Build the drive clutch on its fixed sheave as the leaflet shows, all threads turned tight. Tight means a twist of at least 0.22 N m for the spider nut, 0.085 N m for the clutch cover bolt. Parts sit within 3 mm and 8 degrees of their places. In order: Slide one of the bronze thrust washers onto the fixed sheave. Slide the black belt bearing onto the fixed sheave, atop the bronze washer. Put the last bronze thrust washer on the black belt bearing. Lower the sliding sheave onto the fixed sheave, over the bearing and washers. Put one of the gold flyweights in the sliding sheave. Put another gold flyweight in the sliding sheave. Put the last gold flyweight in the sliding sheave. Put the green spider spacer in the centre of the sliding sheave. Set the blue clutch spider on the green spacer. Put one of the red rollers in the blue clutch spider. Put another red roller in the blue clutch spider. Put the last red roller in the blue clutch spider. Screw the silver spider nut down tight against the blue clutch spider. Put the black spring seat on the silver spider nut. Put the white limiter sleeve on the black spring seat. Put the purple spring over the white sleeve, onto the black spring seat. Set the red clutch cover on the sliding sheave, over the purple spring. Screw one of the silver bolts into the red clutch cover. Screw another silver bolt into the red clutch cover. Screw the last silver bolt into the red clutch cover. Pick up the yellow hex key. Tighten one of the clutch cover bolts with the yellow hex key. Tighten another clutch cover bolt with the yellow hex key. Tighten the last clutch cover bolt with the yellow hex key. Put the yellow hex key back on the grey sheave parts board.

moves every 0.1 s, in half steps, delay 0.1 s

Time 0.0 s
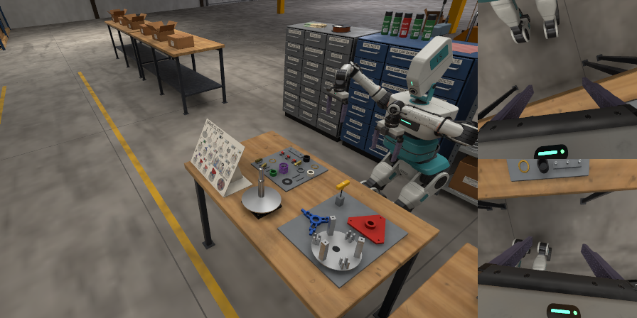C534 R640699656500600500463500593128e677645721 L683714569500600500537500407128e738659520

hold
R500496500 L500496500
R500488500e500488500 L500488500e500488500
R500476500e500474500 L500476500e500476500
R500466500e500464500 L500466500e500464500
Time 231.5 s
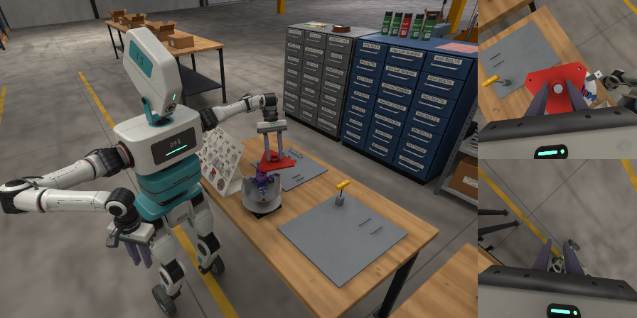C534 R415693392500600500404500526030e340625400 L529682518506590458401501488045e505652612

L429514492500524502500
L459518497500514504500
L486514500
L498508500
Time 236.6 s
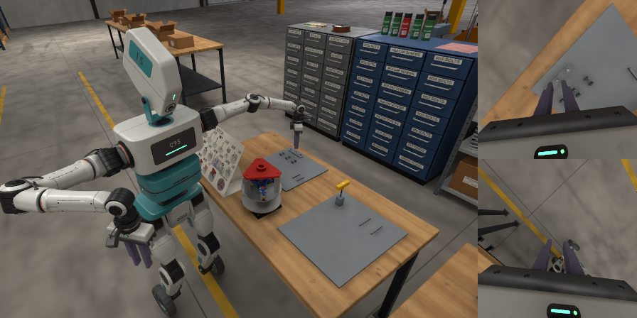C534 R415693392500600500404500526030e340625400 L578736632500600500493500400022e509649609

L500500500
hold
hold
L500512498500502500500
L502524498
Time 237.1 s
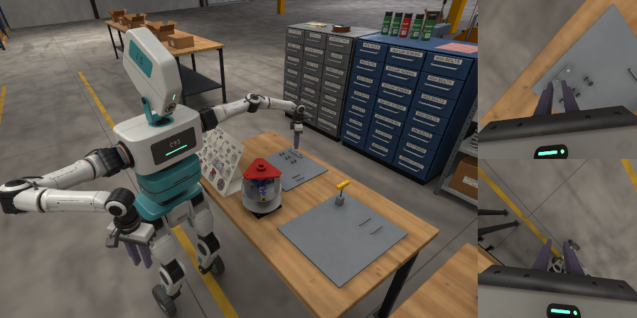C534 R415693392500600500404500526030e340625400 L578736632500600500494500400022e509649609

L502532500
L502534502
L500528502
L502516500500500500478
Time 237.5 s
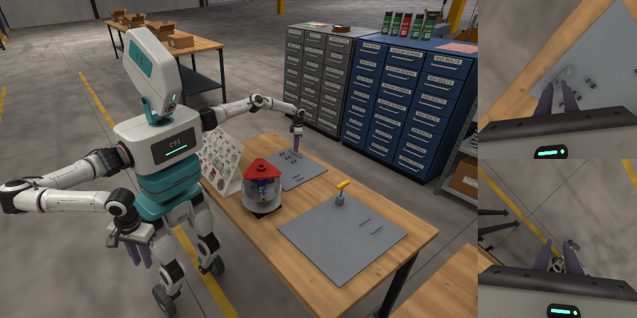C534 R415693392500600500404500526030e340625400 L578743632500600500493500400022e514648604

L502506500
L500502500
hold
hold
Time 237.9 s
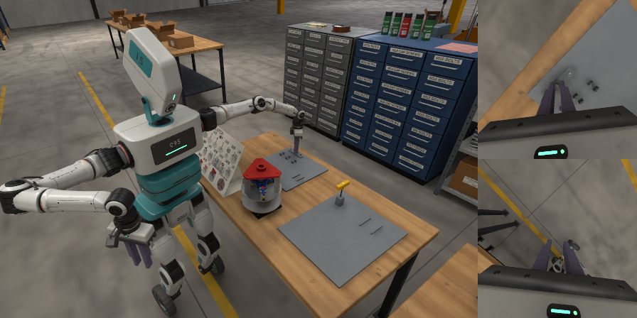C534 R415693392500600500404500526030e340625400 L579745632500600500493500400009e516649602

hold
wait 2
L500484500
L498468496
L492462485498494500500
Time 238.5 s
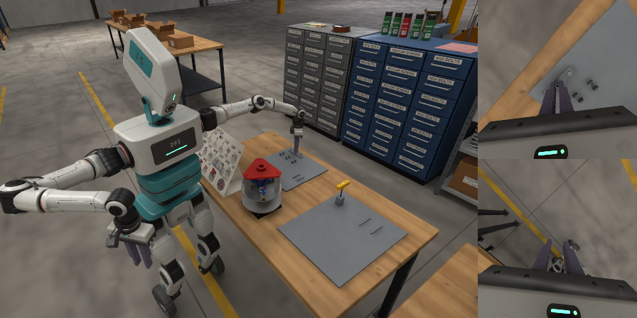C534 R415693392500600500404500526030e340625400 L578743632500600500493500400009e515648603

L491462475498490500500e453502548
L490460471500490500500e460498537
L480456454502482502500e458496537
L473450423500472500500
